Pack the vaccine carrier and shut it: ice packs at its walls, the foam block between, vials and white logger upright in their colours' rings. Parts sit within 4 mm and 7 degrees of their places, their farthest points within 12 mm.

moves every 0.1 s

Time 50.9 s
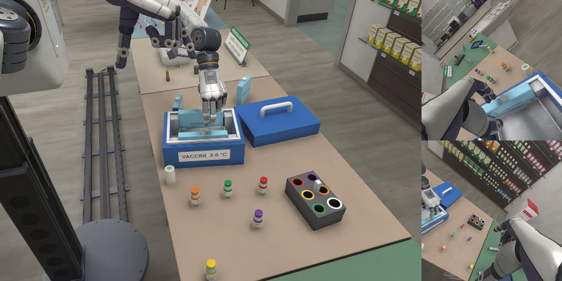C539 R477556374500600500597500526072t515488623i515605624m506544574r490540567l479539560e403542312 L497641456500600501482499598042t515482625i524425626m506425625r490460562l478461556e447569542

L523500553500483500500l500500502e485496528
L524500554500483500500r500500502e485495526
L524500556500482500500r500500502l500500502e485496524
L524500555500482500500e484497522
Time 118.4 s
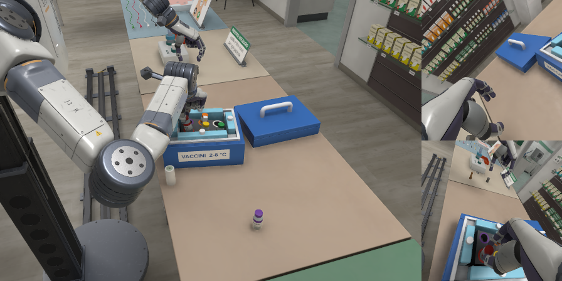C539 R479643455487599501530503595008t515530624i516561626m507545563r490543556l478542551e459600351 L480632536500600500400500493052t515487625i524420625m506420625r490460566l479461559e397553586

R502505500498500508500
R502505501498500509500
R501505501498500509500
R501505501498500508500
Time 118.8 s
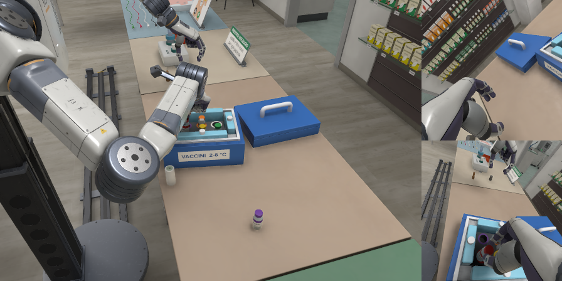C539 R479645455475597499530509595008t515530624i516561626m507545563r490543556l478542551e461600354 L480632536500600500400500493052t515487625i524420625m506420625r490460566l479461559e397553586

R501504500498500507500
R501504500498500506500
R501503501499500504500
hold
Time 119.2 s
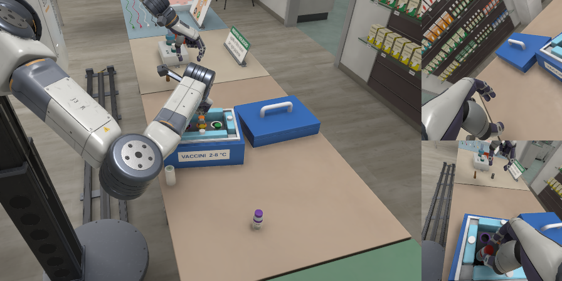C539 R480646455468595497529513595008t516530624i516561626m507545563r490543556l478542551e462601356 L480632536500600500400500493052t515487625i524420625m506420625r490460566l479461559e397553586

hold
hold
R499498499501500496500
R498495499502500492500
